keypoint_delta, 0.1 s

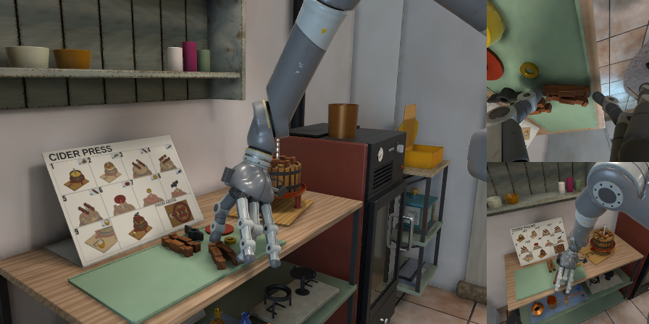R -29 342 796, -31 93 -20, 51 -2 -86, 95, tips 0 -60 176, 30 124 158, 0 58 178, -30 124 158. Camera 381, 0 20 98, 100 0 0

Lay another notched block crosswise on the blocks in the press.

R500507500502501495497501504t500500500i500501500m500495500r500501499
